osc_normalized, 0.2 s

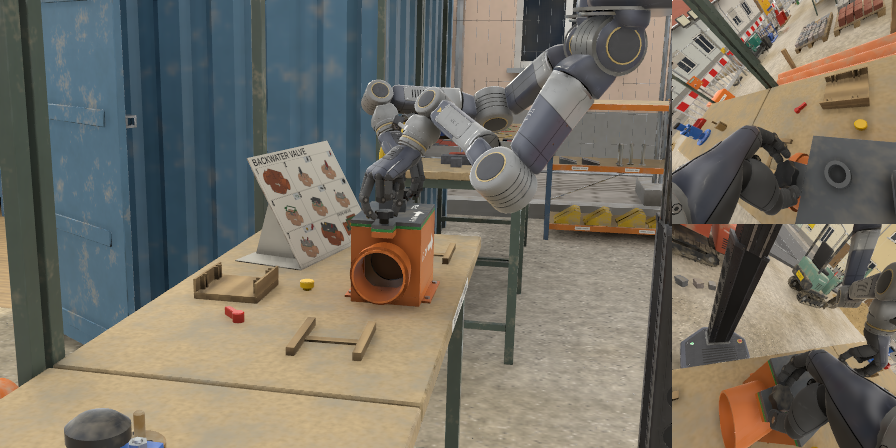R 485 -132 205, 0 0 -100, -66 75 0, 40, tips 15 20 124, 24 75 125, 6 74 125, -10 40 66, -22 39 60. L 496 124 204, 1 -1 -100, -75 -66 0, 39, tips 15 -20 124, 24 -74 125, 7 -73 126, -10 -40 66, -21 -39 59. Base. Camera 211 1779 544, 22 -95 -21, -97 -23 0

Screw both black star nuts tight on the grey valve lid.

[0.003, 0.000, 0.000, 0.002, 0.008, 0.151, 0.32, 0.001, 0.015, 0.000, 0.000, -0.018, 0.000, 0.000, -0.022, 0.000, 0.000, 0.000, 0.000, 0.000, 0.000, 0.000, -0.004, -0.001, 0.000, -0.004, -0.003, 0.146, 0.34, 0.001, -0.015, 0.000, 0.000, 0.024, 0.000, 0.000, 0.023, 0.000, 0.000, 0.000, 0.000, 0.000, 0.000, 0.000, 0.000, 0.000, 0.000]
